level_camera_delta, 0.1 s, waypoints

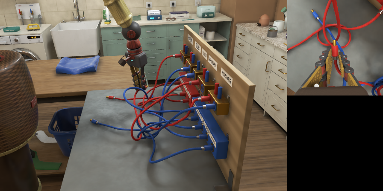R -31 514 1162, 11 98 14, 71 2 -70, 16. Base. Camera 664, -2 44 90, 100 4 0

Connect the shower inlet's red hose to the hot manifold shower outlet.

R519497509501525501484 B500500500
